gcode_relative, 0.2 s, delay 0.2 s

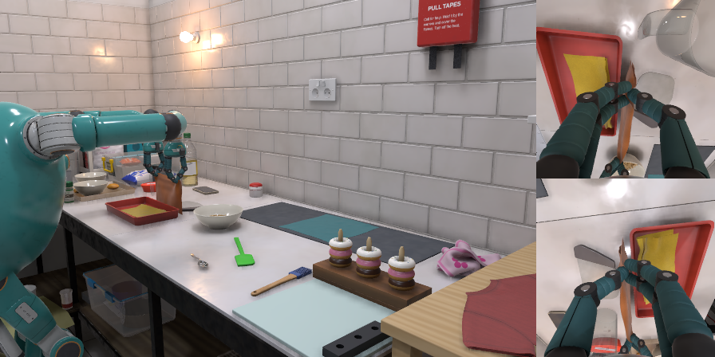R 587 -76 909, 0 2 -100, -97 23 0, 0, tips 0 -4 146, 12 6 148, -12 5 148. L 621 114 908, 0 0 -100, 99 -14 0, 0, tips 0 11 145, 12 0 145, -12 0 147. Base. Camera -530 -1535 1246, 74 65 -19, 66 -75 -2

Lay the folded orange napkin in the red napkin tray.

T1 G91 G1 X0.4 Y0.5 Z-2.1
T2 G91 G1 X-0.4 Y-0.2 Z-1.6 A0.0 B0.0 C-0.5 S0.0
